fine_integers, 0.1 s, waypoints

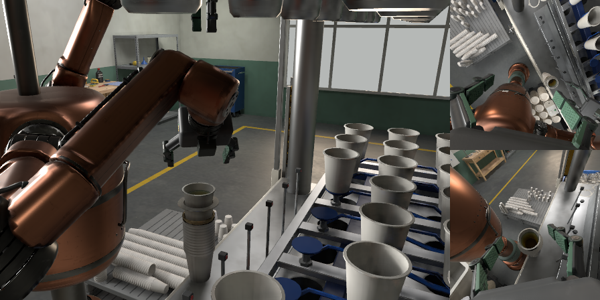R 346 -294 175, 10 73 -67, 99 -13 0, 110. L 431 -33 437, 0 0 -100, 0 -100 0, 138. Camera 159 -1054 455, 29 90 -32, 95 -31 0
34564,-29434,17514,-18597,-16265,-8198,11027,43076,-3271,43719,31409,16,10,13800

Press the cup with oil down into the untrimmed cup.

34394,-30156,19905,-18606,-16252,-8172,11029,43069,-3253,43734,31411,9,12,13800
